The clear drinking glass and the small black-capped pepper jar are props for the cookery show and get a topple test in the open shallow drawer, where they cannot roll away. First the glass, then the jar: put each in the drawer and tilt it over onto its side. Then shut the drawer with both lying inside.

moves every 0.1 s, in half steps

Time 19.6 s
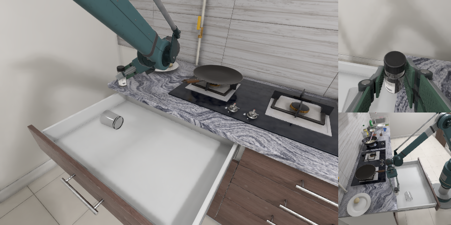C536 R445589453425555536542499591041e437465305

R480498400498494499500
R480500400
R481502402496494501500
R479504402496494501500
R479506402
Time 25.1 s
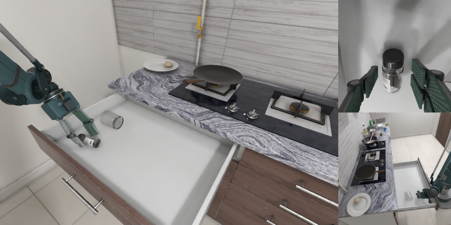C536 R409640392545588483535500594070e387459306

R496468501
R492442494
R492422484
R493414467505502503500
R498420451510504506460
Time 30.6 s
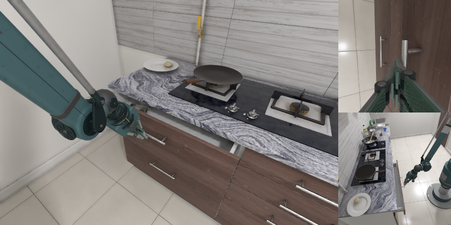C536 R470642398528587541549451572000e420452291

R545500569505500497500
R544498565503500497500
R540498560
R534498551
R527498542
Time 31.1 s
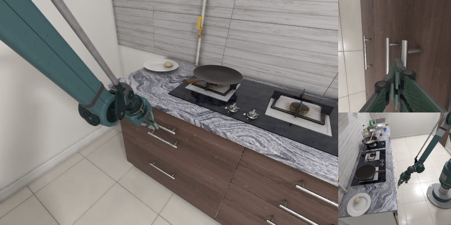C536 R483642417530585543548448570000e425458300

R521498532
R517498525
R510500514
R507500511
hold
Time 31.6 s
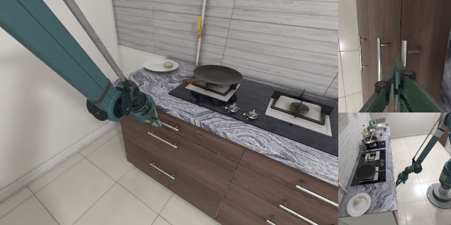C536 R486642422530585543548448570000e427459302

hold
R510500514
R511500518502500499500
hold
hold
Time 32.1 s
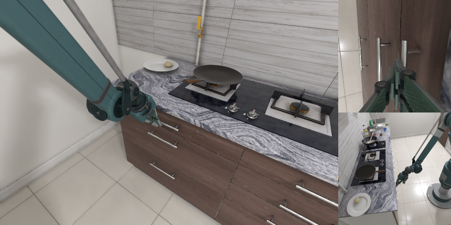C536 R486642422530585543548448570000e427459302

R514500521
R516500523
R517500525
hold
hold
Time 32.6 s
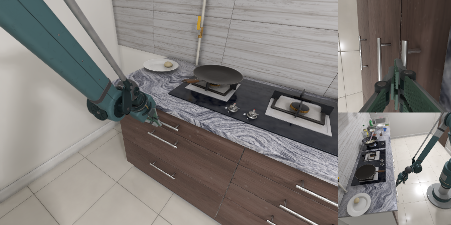C536 R486642422529586542549448571000e427459302

R520500528
R520500530
R521500532
hold
R501502502500500500510
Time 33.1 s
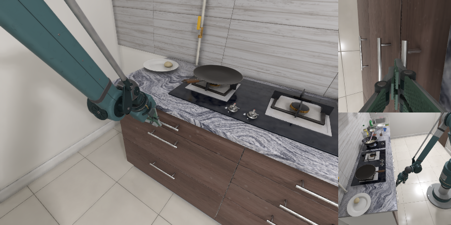C536 R486642422529586542549449571000e427460302

R501502502500500500505
hold
hold
hold
hold
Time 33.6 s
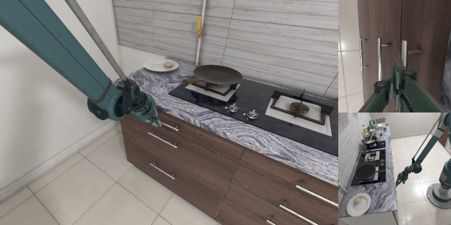C536 R486642422529586542549449571000e427459302

hold
hold
R493498489
R483492475
R467482453
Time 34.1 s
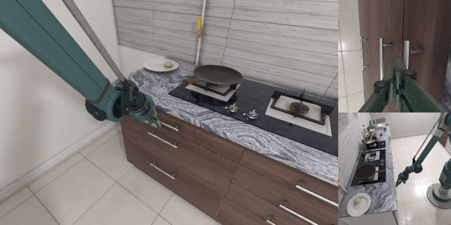C536 R484641420529586542549449571000e426458300

R456474435500500500540
R450464426500500500540
R450458428498500501540
R453452430498500501540
R455446431500500500540
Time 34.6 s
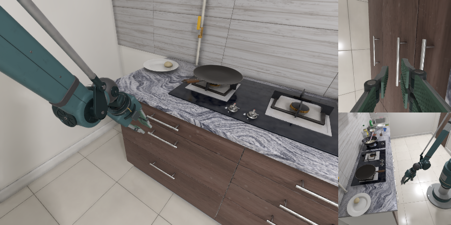C536 R473632403529586542549449571026e416448281

R456442433500500500540
R457438439501500502540
R464442447501500502540
R470448454500500500540
R480464470500500500540
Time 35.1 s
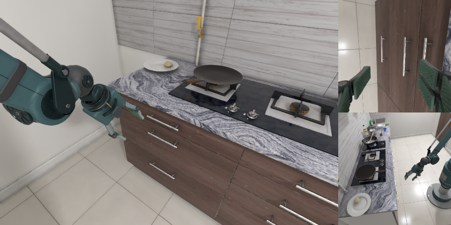C536 R462616386529586542549449570100e405439254

R487478483500500500540
R495490495500500500536
R499496496
hold
hold
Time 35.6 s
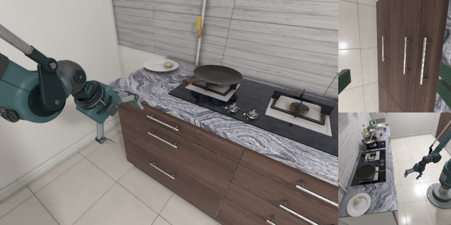C536 R459612383529586542549449570164e403438248

hold
hold
hold
hold
hold
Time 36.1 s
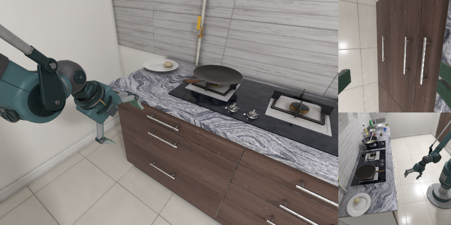C536 R459612383529586542549449570164e403438248

hold
hold
hold
hold
hold
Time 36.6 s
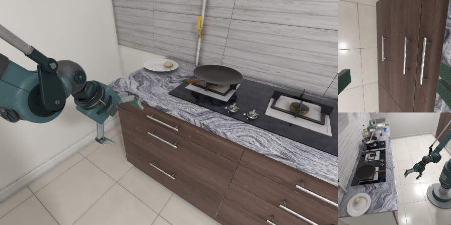C536 R459612383529586542549449570164e403438248

done
